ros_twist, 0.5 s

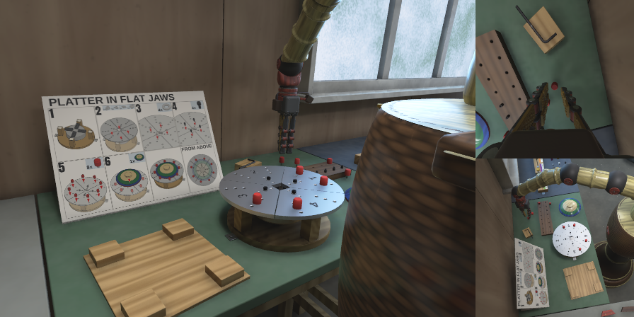R 798 -221 890, -2 1 -100, 99 -17 -2, 28. Camera -98 412 1202, 85 -43 -32, -44 -90 3

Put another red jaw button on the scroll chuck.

twist: {linear: {x: 0.000, y: -0.001, z: -0.020}, angular: {x: 0.01, y: 0.01, z: -0.02}}
gripper: {position: 0.028}
